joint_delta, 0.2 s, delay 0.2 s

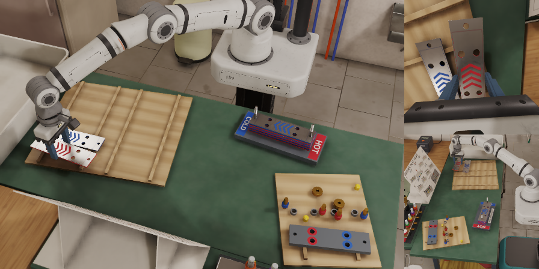R joints 34 67 39 0 74 -119, 681 -423 58, 1 0 -100, 100 -9 1, 54. Torso joints 536. Base. Camera 1456 284 1156, -64 -22 -74, -32 95 0

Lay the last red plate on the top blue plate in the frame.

R458287810503407541486 B500500500
